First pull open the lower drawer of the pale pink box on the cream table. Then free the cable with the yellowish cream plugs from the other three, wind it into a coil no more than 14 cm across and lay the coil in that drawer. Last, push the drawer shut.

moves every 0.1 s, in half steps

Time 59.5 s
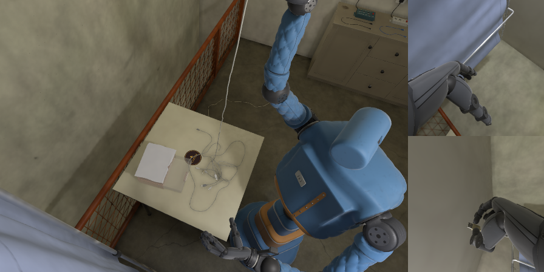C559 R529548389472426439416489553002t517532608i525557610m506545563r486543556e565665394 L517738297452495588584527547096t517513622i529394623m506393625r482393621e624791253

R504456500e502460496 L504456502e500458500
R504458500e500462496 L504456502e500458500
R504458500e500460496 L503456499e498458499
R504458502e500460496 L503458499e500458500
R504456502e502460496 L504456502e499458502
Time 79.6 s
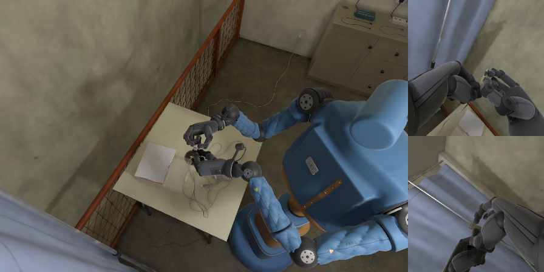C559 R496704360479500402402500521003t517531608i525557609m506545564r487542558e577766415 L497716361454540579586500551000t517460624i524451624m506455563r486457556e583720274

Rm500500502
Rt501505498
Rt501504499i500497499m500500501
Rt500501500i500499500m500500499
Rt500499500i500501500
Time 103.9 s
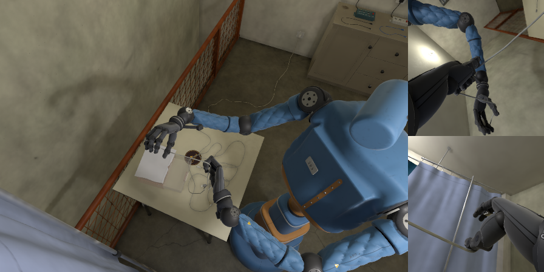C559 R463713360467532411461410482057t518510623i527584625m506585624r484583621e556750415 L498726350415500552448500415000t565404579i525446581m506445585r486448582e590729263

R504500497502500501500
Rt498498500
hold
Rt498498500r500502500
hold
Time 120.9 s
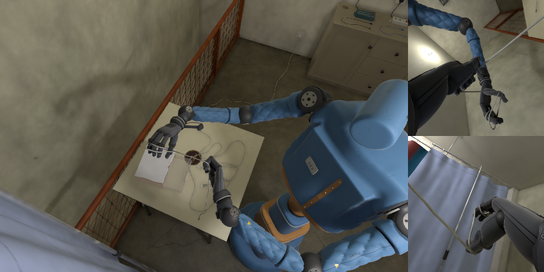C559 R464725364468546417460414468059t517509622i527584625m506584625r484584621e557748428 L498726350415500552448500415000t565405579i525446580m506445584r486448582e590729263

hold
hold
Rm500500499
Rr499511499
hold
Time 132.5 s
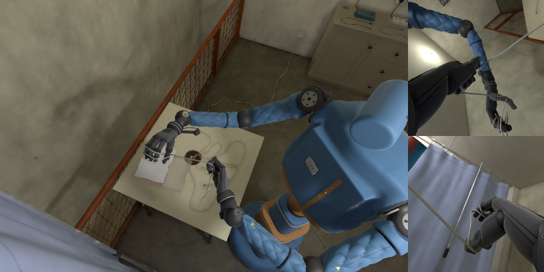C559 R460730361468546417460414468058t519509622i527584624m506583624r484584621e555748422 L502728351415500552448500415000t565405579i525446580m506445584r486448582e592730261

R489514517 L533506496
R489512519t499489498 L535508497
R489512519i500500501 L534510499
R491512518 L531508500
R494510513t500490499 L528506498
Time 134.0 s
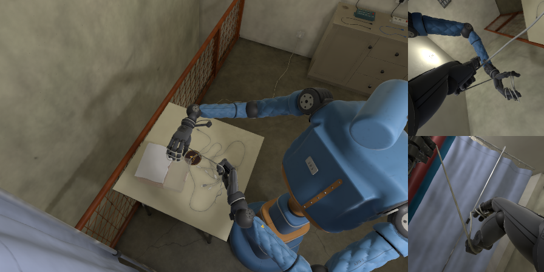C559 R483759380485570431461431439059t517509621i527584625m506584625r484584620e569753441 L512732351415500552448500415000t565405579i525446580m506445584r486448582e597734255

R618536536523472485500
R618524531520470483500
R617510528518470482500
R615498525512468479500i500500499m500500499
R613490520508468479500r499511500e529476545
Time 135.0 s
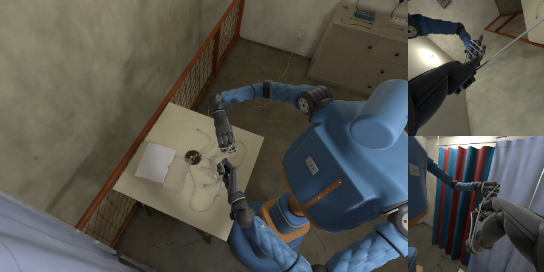C559 R541753391544573448481451415058t516509621i527584624m506584624r484586621e589744466 L512732351415500552448499415000t565405579i525446580m506445584r486447582e597734255

R580434486484474474500t502489499
R569428478481478475500r499508499
R559424471477482475500r499507499
R546420465475484474500t503489498
R533420460474488476500
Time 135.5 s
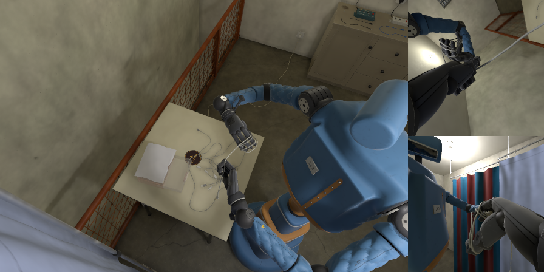C559 R556733384568549446483439423059t516508621i527584625m506584624r484584621e589747464 L512732350415500552448500415000t565405579i525446580m506445584r486448581e597734255

R519424460472492480500e481520471
R510430461472496480500t503490499e482522469
R503440462475500483500m500500501
R499450466478502487500t504490499
R495462473483504489500
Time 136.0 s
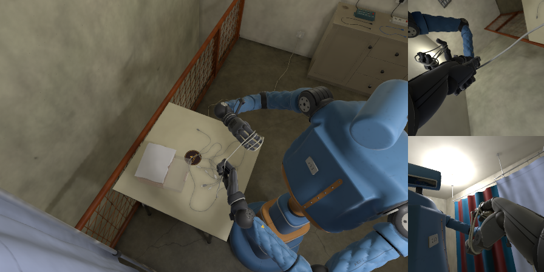C559 R557716374575525439474426438059t517508621i527584625m506584625r484583621e585753456 L512732351415500552448500415000t565405579i525446580m506445584r486448581e597734255

R496474480488504492500r499510499
R500482487491502496500
hold
Ri500501499m500500499r499511499
hold
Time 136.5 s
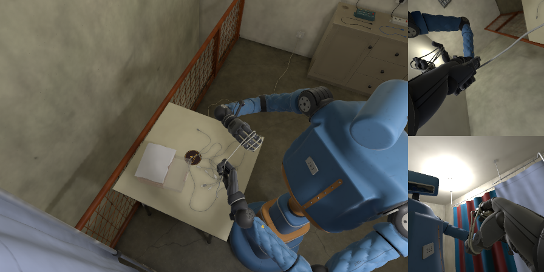C559 R556713372575519437471424442059t517508621i527584624m506584625r484583621e584755452 L512732351415500552448500415000t565405579i525446580m506445584r486448581e597734255

hold
hold
hold
R504498497r499512498
Ri500500501
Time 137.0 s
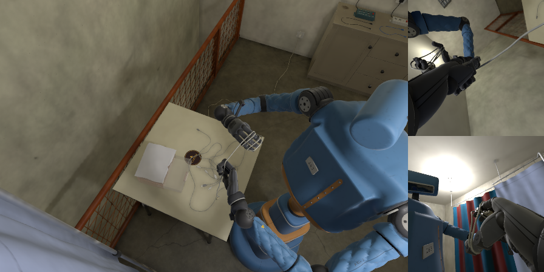C559 R556713371575519437471424442059t517508621i527584624m506584624r484583621e584755452 L512732350415500552448500415000t565405579i525446580m506445584r486448581e597734255

hold
hold
Rr499513499
Rt502490499
R504496497498500499500m500501501
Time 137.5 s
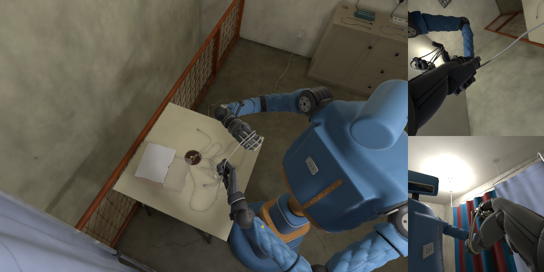C559 R556713371575519437471424442059t517508621i527584625m506584624r484583621e584755452 L512732351415500552448500415000t565405579i525446580m506445584r486448581e597734255

R504490495496502498500r499513499
R504480493493504496500r499513499e502518477
R503470488487506494500e505528462
R503460484484506492500e502524463
R501450480482510491500
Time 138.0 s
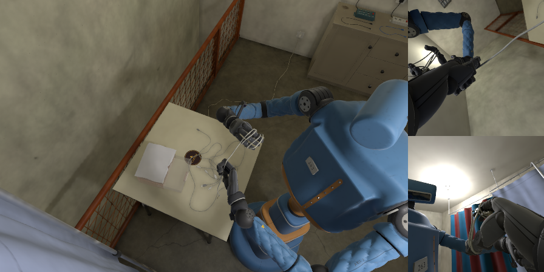C559 R556706369573508432464420452059t517508621i527584625m506585625r484584621e585760446 L512732351415500552448500415000t565405579i525446580m506445584r486448581e597734255

R497442479478514491500i500499499m500500499e502528450
R494434477476518490500e499532437
R487428476478520491500
R479426474479524492500
R471424473480526495500i500501500
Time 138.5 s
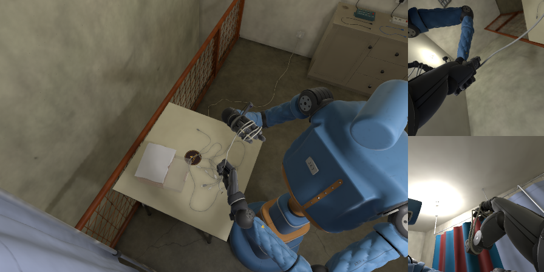C559 R550687362559488420451416477059t517508621i527583624m506584624r484584621e583765434 L512732350415500552448500415000t565405579i525446580m506445584r486448581e597734255

R462424473482528496500
R451424472485530495500t503489499
R440428473488530497500
R430432475492532498500i500501501e439464484
R418440476494534499500e437458487
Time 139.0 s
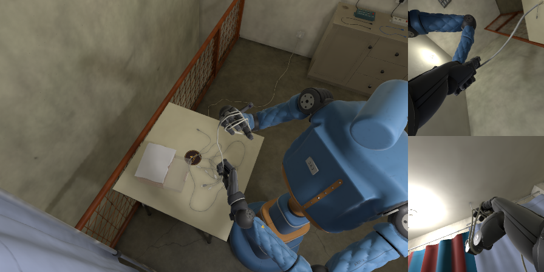C559 R533667354534477409446416501060t517508621i527585625m506584624r484584621e569759426 L512732350415500552448500415000t565405579i525446580m506445584r486448581e597734255

R408448479497534501500e438454485
R396456480501534503500e442452483
R388466483505534503500m500500501
R380482486507534504500
R376496489510532503500
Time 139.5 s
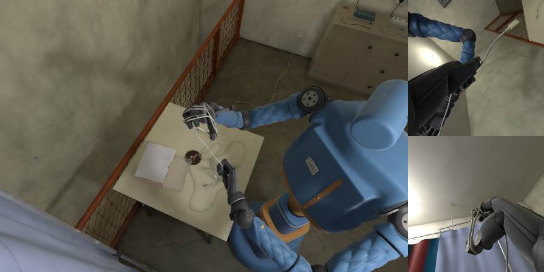C559 R501659350506479402451414515060t517508621i527585625m506584625r484584621e554747420 L512732351415500552448500415000t565405579i525446580m506445584r486448581e597734255

R373510491514532503500i500499500
R372526498518530504500e465458467
R373544505520528505500i500499499e468458469
R377560511522526504500m500500499
R388578514527524504500
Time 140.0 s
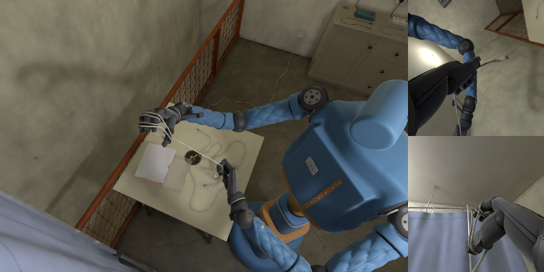C559 R465671351482496402458410511059t517508621i527583624m506584625r484584621e545736411 L512732350415500552448500415000t565405579i525446580m506445584r486448581e597734255

R404594518529520505500
R426610524528518502500
R449622526530514502500
R474630530532512502500i500501500
R495632533532508502500e512520530
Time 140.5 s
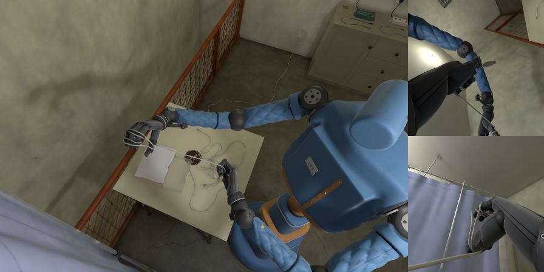C559 R448705358468522408462408492059t517508621i527583624m506584624r484584621e544733411 L512732350415500552448500415000t565405579i525446580m506445584r486448581e597734255

R514632536533504501500e520530541
R529626536534502499500e528536543
R545618535532498498500i500501501e535540546
R558610535533494496500r499511498
R571600537531492495500
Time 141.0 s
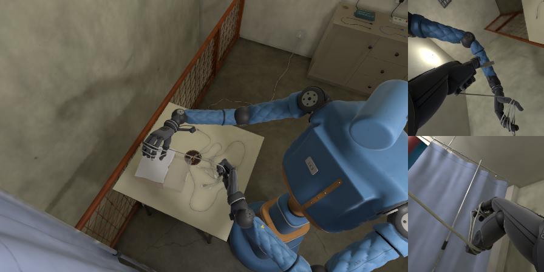C559 R458739369470549419460416464060t517508621i527585625m506584624r484584621e553745425 L512732351415500552448500415000t565405579i525446580m506445584r486448581e597734255

R579588539529490494500m500500501
R588576539530486493500r499512499
R595564538529482492500
R601552536525480490500
R604540533522478486500r499512499e547494568
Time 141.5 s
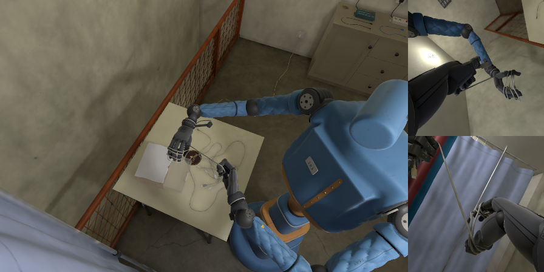C559 R483760380485571431462432438060t517508621i527585625m506584625r484584621e569752443 L512732351415500552448500415000t565405579i525446580m506445584r486448581e597734255

R604526529520476486500i500499499e542484565
R605516527518476486500m500499499e539482557
R604506524514474485500e535480551
R601498521511474481500e529476545
R598490519507472481500e523476540
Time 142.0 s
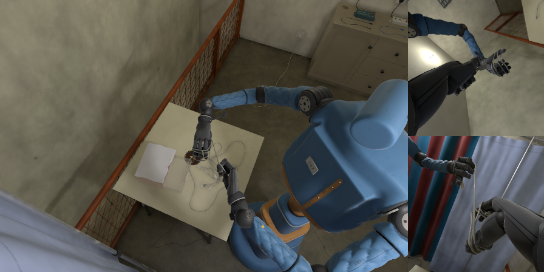C559 R508764387507581441468446422058t517508622i527583624m506583624r484584621e581746460 L512732351415500552448500415000t565405579i525446580m506445584r486448581e597734255

R597482516505472480500i500501500
R594476513502472479500
R591470509497474479500m500501500
R587462505494474479500
R583454498493474479500
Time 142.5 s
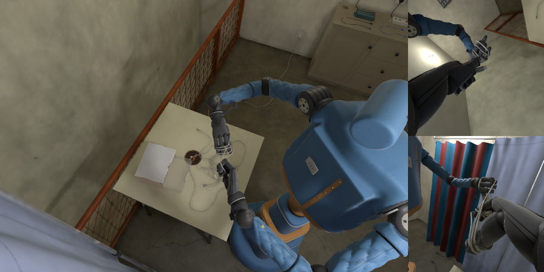C559 R536756390539576448480452415059t517509622i527584624m506584624r484585621e587741468 L512732351415500552448500415000t565405579i525446580m506445584r486448581e597734255

R577446493489476477500
R571440488485478475500r499511499e505494504
R560436482485482477500m500500501e500498500
R552432476482484478500e495506493
R543430472479486479500i500501501e491514487
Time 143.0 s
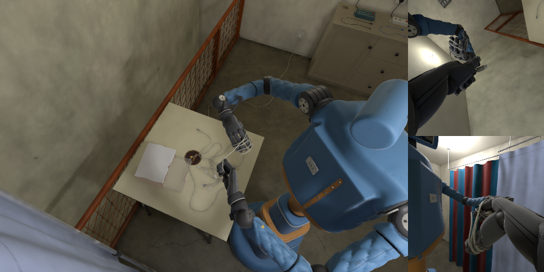C559 R553739386562558448484444419059t517508622i527584624m506584625r484585621e589740469 L512732350415500552448500415000t565405579i525446580m506445584r486448581e597734255

R534428467477488480500e487518480
R525428463475490479500r499510499e484524474
R517432461474494481500e484526470
R508438461475498483500e486538460
R501446465477500484500m500500499e490550448
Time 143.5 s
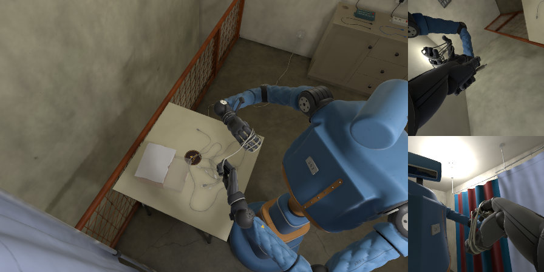C559 R557721376574533441478430432059t517508622i527585625m506584625r484585621e585747462 L512732351415500552448500415000t565405579i525446580m506445584r486448581e597734255

R499454470480502486500i500500499e491542451
R497462474483504489500
R496474480487502494500
R498482486491502496500e495520473
Rt502489498
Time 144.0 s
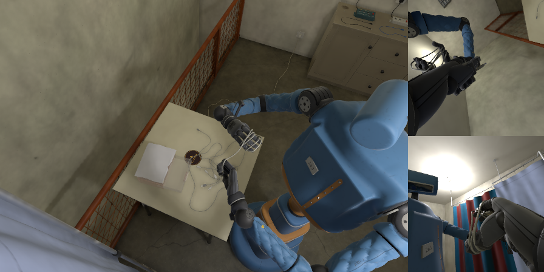C559 R556713371575519437471424442059t517509622i527584624m506584624r484585621e583755452 L512732351415500552448500415000t565405579i525446580m506445584r486448581e597734255

hold
hold
Rt502489499r499510499
hold
hold
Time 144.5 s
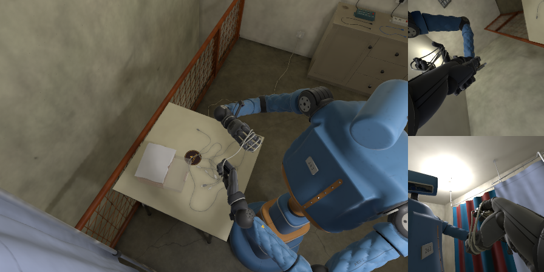C559 R556713371575519437471424442059t517508621i527584624m506584624r484584621e584755452 L512732351415500552448500415000t565405579i525446580m506445584r486448581e597734255

hold
Rm500500501
hold
hold
hold
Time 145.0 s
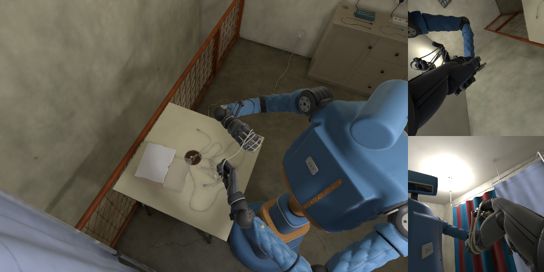C559 R556713371575519437471424442059t517508621i527584624m506584625r484584621e584755452 L512732351415500552448500415000t565405579i525446580m506445584r486448581e597734255

hold
Ri500500501
hold
Rm500500499r499509498
hold
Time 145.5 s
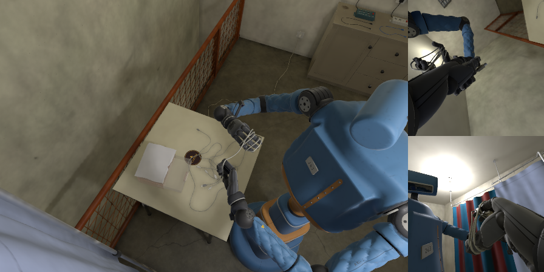C559 R556713371575519437471424442059t517508621i527584625m506584625r484583621e584755452 L512732351415500552448500415000t565405579i525446580m506445584r486448581e597734255

hold
Rr499511499
Ri500500499
hold
R504494497498500499500i500500499m500501500
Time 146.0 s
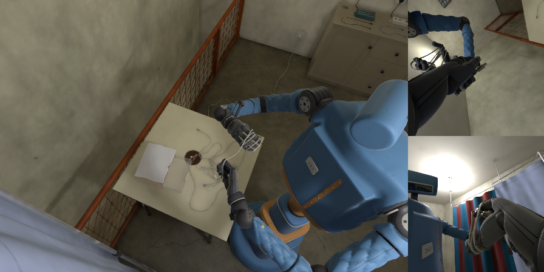C559 R556713371575519437471424442059t517508621i527584625m506584624r484583620e584755452 L512732351415500552448500415000t565405579i525446580m506445584r486448581e597734255

R503488495495502497500r499512500
R503478490491504496500
R500470487487506494500e502524463
R497464483484508492500e502532450
R492458480482510491500
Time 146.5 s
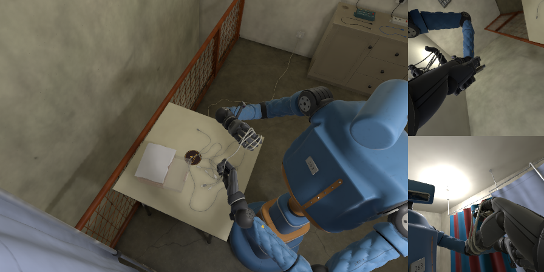C559 R554706368572508431463420453059t517508621i527583624m506584624r484585621e585760445 L512732351415500552448500415000t565405579i525446580m506445584r486448581e597734255

R486454478479514492500 Li500499502m500499502r500499502
R481452475478516491500 Lt501500500i500494511m500493512r500494511
R476452472478520491500m500501501 Li501483520m500481522r499482520
R469456472479522492500i500502501 Lt501500500i502477520m500474522r499480518
R464460473480524495500 Li501485510m500483511r499481512
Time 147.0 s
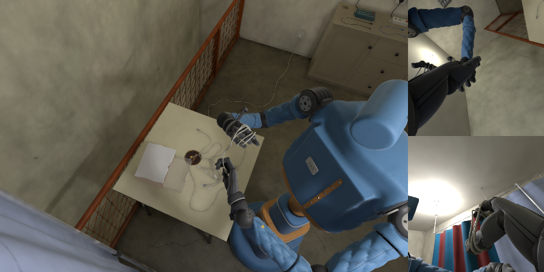C559 R546693361559488420451416477060t517508621i527585625m506585625r484585621e583765433 L512732351415500552448500415000t567405579i527427602m506423608r485430602e597734255

R460464474482528496500r499510498 Li501489504m500488505r499488505
R456470476487530496500m500499500
R453474477488530497500 Lm500496501
R452480479491528500500e484500470
R453486482494528499500i500499499
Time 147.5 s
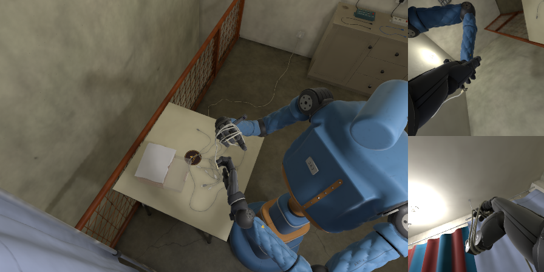C559 R531687354536477410446416500060t517508621i527585625m506584625r484584621e580767423 L512732350415500552448500415000t567405579i527420604m506416611r484421605e597734255

R456492485496526500500m500500499
R463496489499522502500r499511499
R471496490502518501500
R481498493500514500500
R488500497500510500500
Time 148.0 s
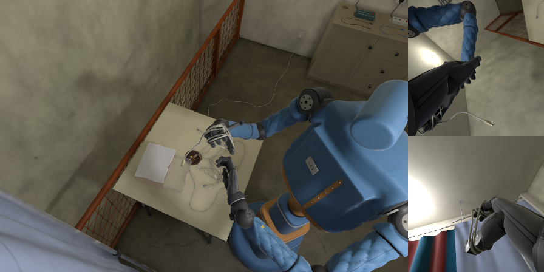C559 R522686352520476405447416511059t517508621i527583624m506584624r484584621e578767418 L512732350415500552448500415000t567405579i527420604m506416611r484421605e597734255

R496498498
R503492499
R505486498r499512499
R505478498 L503498499
R504468500i500501500 L503502499
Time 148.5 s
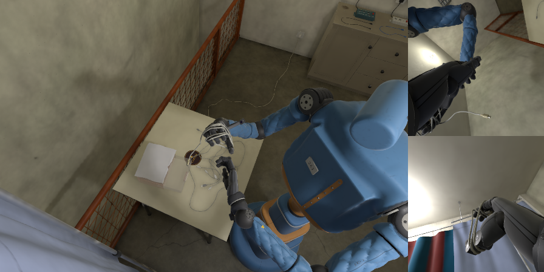C559 R521683351519476405447416511059t517508621i527583624m506584624r484584621e576766418 L512732350415500552448500415000t567405579i527420604m506416611r484421605e597734255

R504456500 L504508500
R504450500 L504512500
R504448500e463470522 L504514500
R504448500i500502501m500500501r499511499 L504518500
R505454498 L504518500
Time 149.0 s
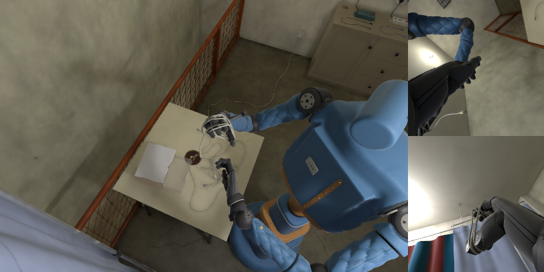C559 R521670352519476405448416511060t517508621i527585625m506584625r484584621e568759424 L512737351415500552448500415000t567405579i527420604m506416611r484421605e598737256

R505462498 L504514497
R505472498 L504510497
R504480500 L504506497
R504486500i500499499
hold
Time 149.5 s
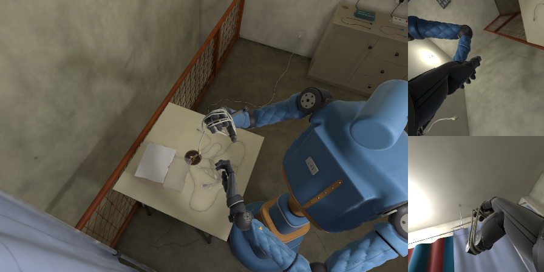C559 R521665352519476405447416511060t517508621i527585625m506584625r484584621e563755426 L512739350415500552448500415000t567405579i527420604m506415611r484421605e599739257

Ri500499499m500499499 L504498500
hold
hold
hold
Rm500501500
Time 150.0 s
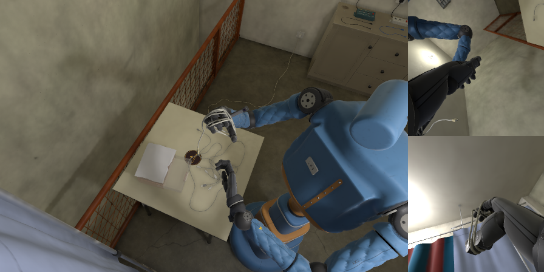C559 R521665352519476405447416511058t517508621i527583624m506583624r484584621e563755426 L512740351415500552448500415000t567405579i527420604m506415611r484421605e599739257

hold
hold
Ri500502500
Rr499511500
hold
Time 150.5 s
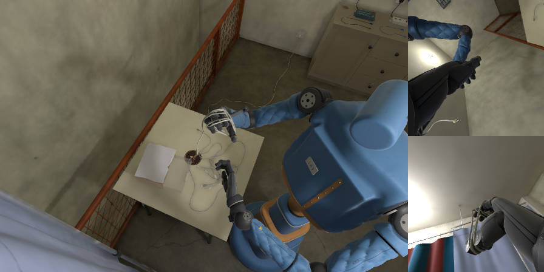C559 R521665352519476405447416511059t517508621i527584624m506584624r484585622e563755426 L512740351415500552448500415000t567405579i527420604m506415611r484421605e599739257

hold
R504500497 L504502497
R504508497r499510498e498516486 L504508497e499510502
R505516498t503490499i500501501e498526481 L504514500e497518501
R505522498m500500501e499532484 L504522500e497524501
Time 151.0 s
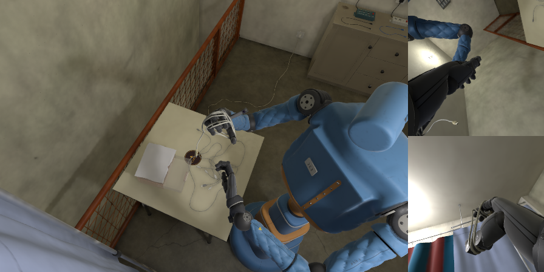C559 R521668352519476405448416511059t517508621i527585625m506584624r484584621e564758424 L512743351415500552448500415000t567405579i527420604m506415611r484421605e599742257

R505526498e499534484 L503526499e497528501
R504534500e500540482 L504534497e497536501
R504538500e502546483 L504538497e499542502
R504544497i500500499e503548481 L504544500e500544504
R504550497i500499499e508552479 L504550500e502548505
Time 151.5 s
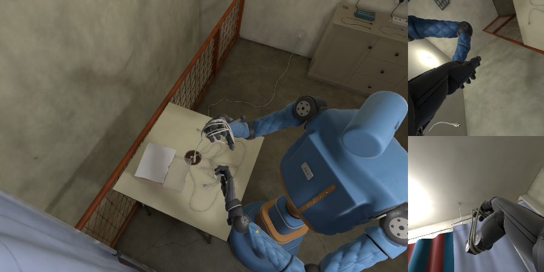C559 R521680352519476405447416511059t517508622i527584625m506584625r484584621e565770420 L512754351415500552448500415000t567405579i527420604m506415611r484421605e599752257

R503544499m500500499r499510498e503548484 L503544499e500544504
R504538500e500544487 L503538499e499542502
R505536498e498542490 L503536499e497540501
R505540498e501544489 L505540498e499542502
R505536498e498540490 L505536498e500540500
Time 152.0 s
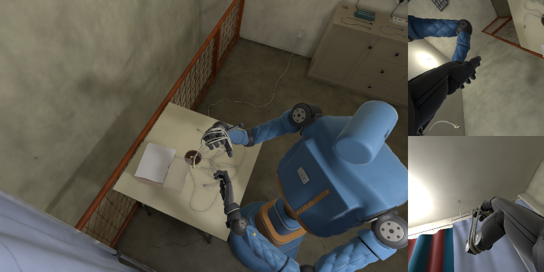C559 R521691352519476405448416511059t517509622i527584625m506584624r484584621e566783417 L512765350415500552448500415000t567405579i527420604m506415611r484421605e599763257

R504536497i500501500r499511499e498540490 L503538499e499540502
R503536499e497540492 L503536499e497538501
R503538499e499542493 L504538500e497540501
R504536500r499511500e497540492 L503536499e497540501
R504538500e500542491 L503540499e499542502
